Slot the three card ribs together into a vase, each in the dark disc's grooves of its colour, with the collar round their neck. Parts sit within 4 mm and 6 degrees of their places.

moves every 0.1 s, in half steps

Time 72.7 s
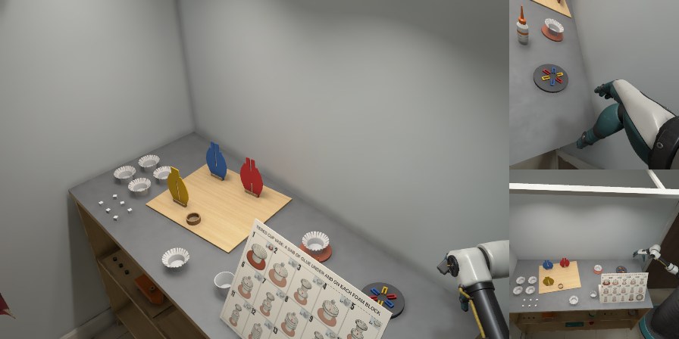C535 R605739459500600500491500600096t515488623i521606624m504606625r487607622l472604602e607713360

R499496498
Rm500498500
Ri498500500m500481499r500489501l500498501
Ri496500500m500456485r500458494l502476507
Ri495500500m502445462r502437467l506446496
Rm502459456r503450448l507439468
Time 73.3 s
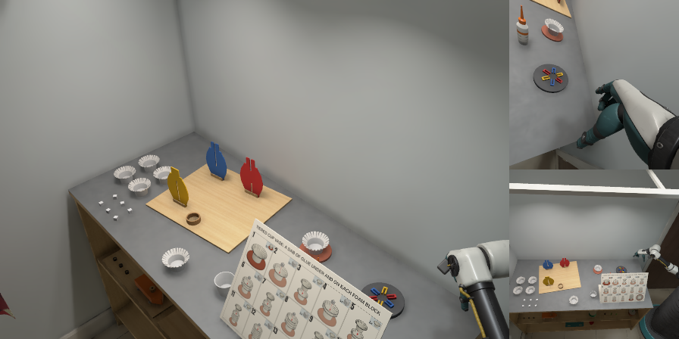C535 R606739459500600500491500600076t515488623i517605624m505552599r488550602l476562605e607713360

Ri498500500m502483469l505462455
Rl501489465
Rm500499494l500500486
Rt500501500i500499500m500500496r500501495l500501494
R497478497t500512501i500489501
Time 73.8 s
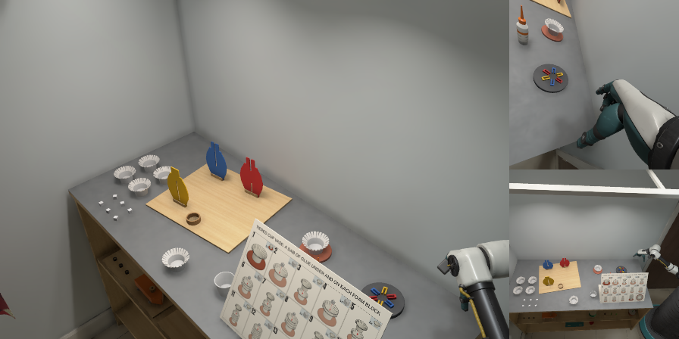C535 R606739459500600500491500600070t515489623i516604624m506544575r490540568l478538561e607713360

R497448497t500514501i500488501
R497414499t500515501i500485501r500500499
R497394499t500513500i500486500
R497382499t500513500i500487500
R498380496t500513500i500488500
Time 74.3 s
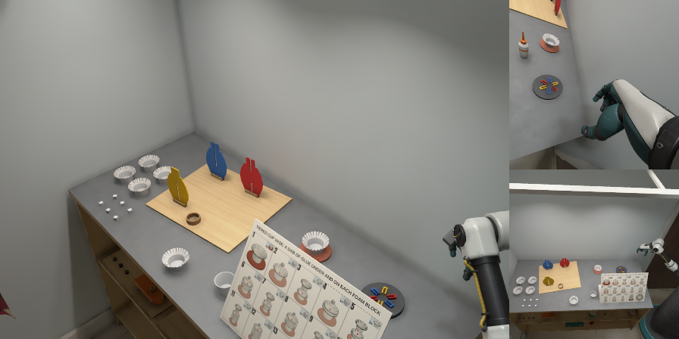C535 R605716459500600500491500600035t515512624i516581625m506544575r490540566l478539560e604707366

R499380498t500511500i500488500
R499378498t500509500i500489500
R499386498t500508500i500495500
R498394496t500502500i499496500
R497426497t500503500
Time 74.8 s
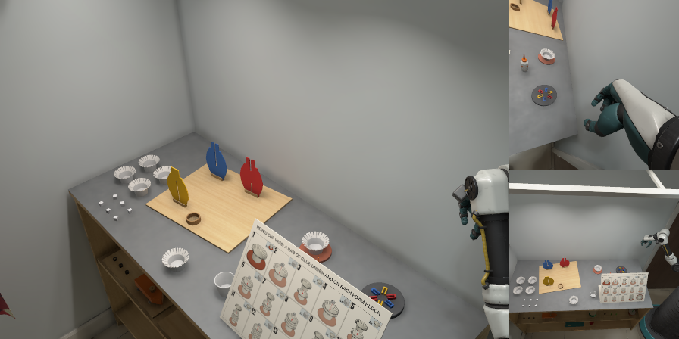C535 R606688459500600500491500600018t515523625i515569625m506544574r490540566l478539560e603694377

R497464497t500505499i500494499m500500499r500500499l500500499
Rt501518496i502482495m500500497r500500497l501500498
R499498498t500506499i501494499m500500499r500500499l500500499
Rt499496501i499506501m500500501r500500501l500500501
Rt499491502l500500501
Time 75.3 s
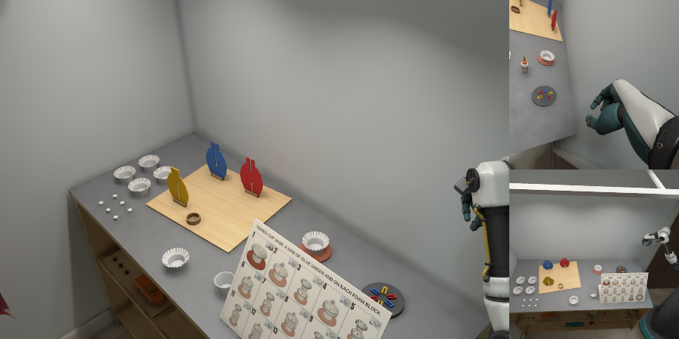C535 R606686459500600500491500600009t515530624i516563624m506544574r490540566l478539559e603692379

B499505500
B497512499
B494520499
B492528499
R491494493 B490535498
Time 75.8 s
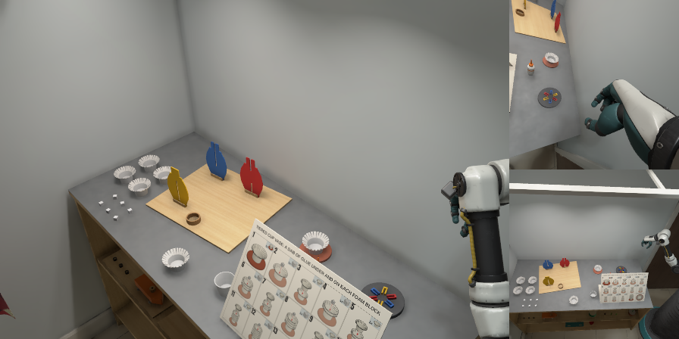C535 R597686456500600500491500600014t515526624i515567625m506544574r490540566l479539560e595692376

B489541498
B487547498
B486551497
B485554497
B485555497
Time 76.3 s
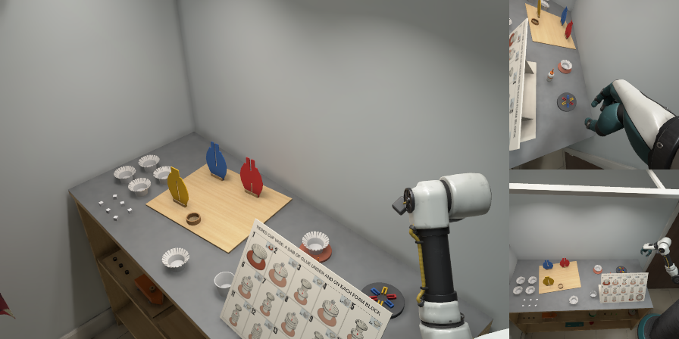C535 R572686446500600500492500600014t515526624i515567625m506544574r490540566l479539560e571692367

B484556497
B485555497
B485554498
B486551498
B487547498
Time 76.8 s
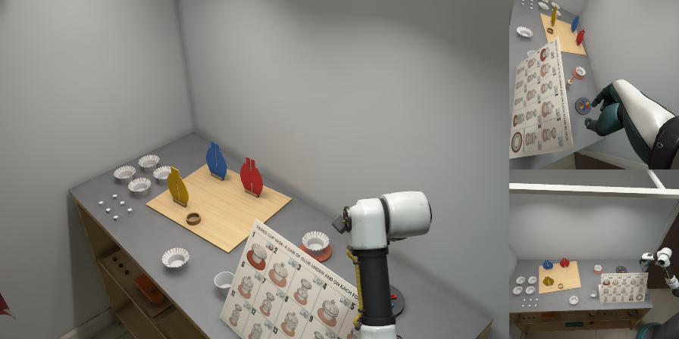C535 R546686436500600500493500600014t515526624i515567625m506544574r490540566l479539560e544692357

B488542497
B490535498
B492529498
B494521499
B496513499
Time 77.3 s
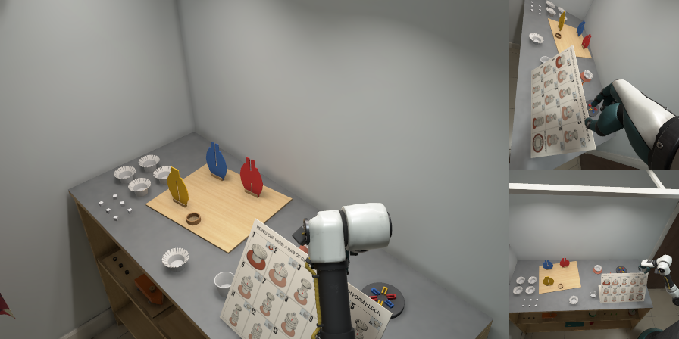C535 R531686430500600500494500600014t515526624i515567625m506544574r490540566l479539560e527692350

hold
B502502500
B504503500
B507506500
B510508499
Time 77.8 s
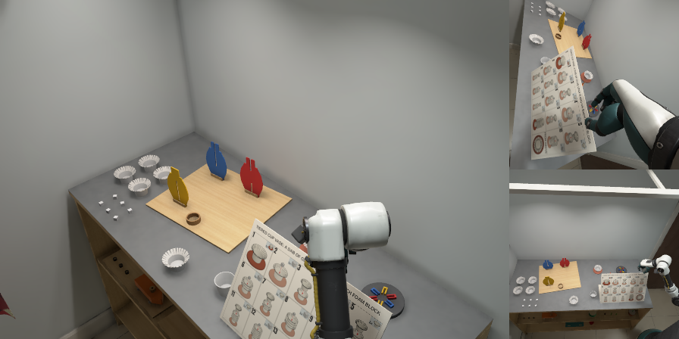C535 R530686432500600500494500600014t515526624i515567625m506544574r490540566l479539560e525692351

B513511499
B516514499
B519517499
B522518498
B524520498
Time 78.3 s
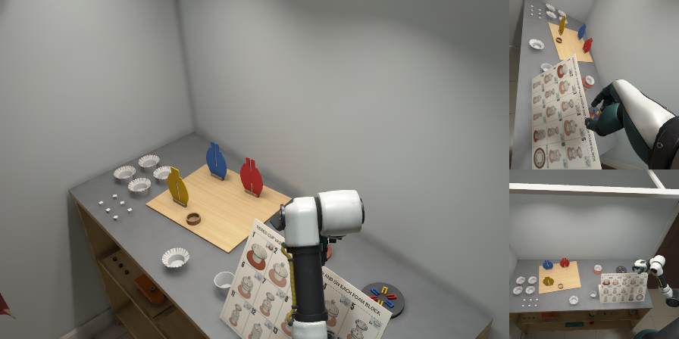C535 R521686441500600500494500600014t515526624i515567625m506544574r490540566l479539560e516692360

B526522498
B529525498
B532527498
B534529498
B536531497
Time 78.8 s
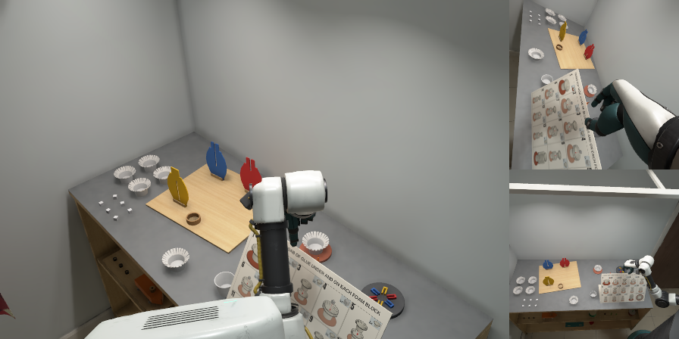C535 R507686456500600500495500600014t515526624i515567625m506544574r490540566l479539560e503692374

B538532497
B540534497
B542536497
B544537497
B545538497
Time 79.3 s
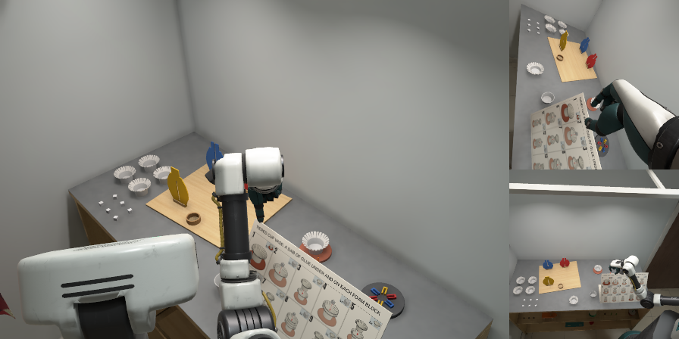C535 R489686477500600500496500600014t515526624i515567625m506544574r490540566l479539560e484692395

B547540497
B548541496
B549542496
B550543496
B551543496
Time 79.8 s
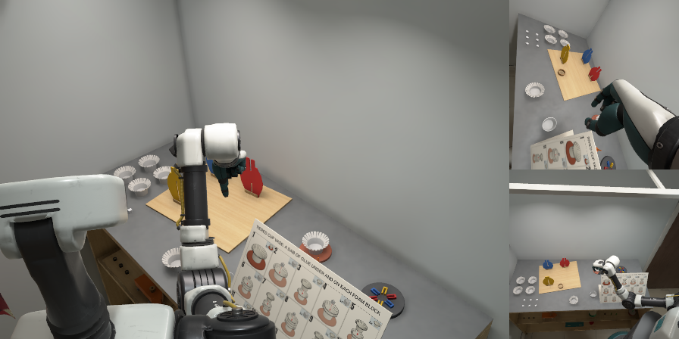C535 R468686502500600500498500600014t515526624i515567625m506544574r490540566l479539560e462692420

B552544496
B552544497
B552544497
B553544496
B552544496
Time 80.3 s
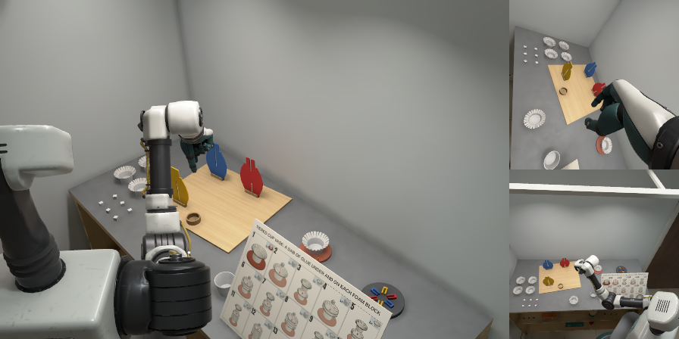C535 R446686529500600500499500600014t515526624i515567625m506544574r490540566l479539560e439692447

B552544496
B551544496
B552544496
B551543496
B549542497
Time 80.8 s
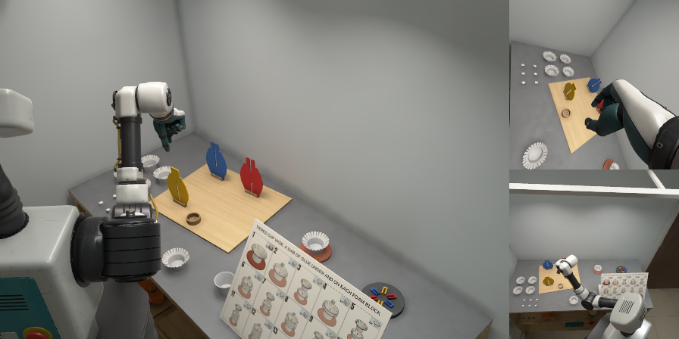C535 R425686556500600500501500600014t515526624i515567625m506544574r490540566l479539560e417692474

B549542497
B548540496
B547540496
B545538497
B543536497
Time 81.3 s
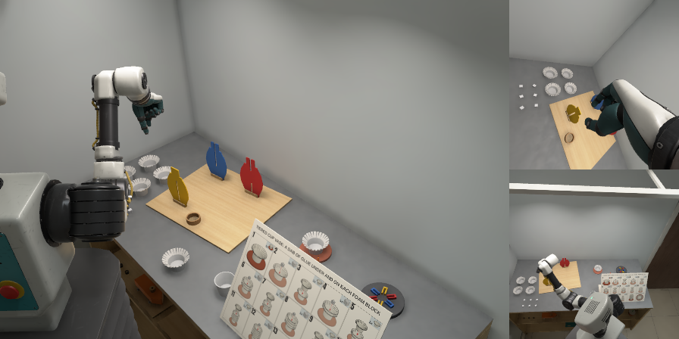C535 R405686581500600500502500600014t515526624i515567625m506544574r490540566l479539560e396692499

B541535497
B539534497
B538532497
B536530497
B533528498
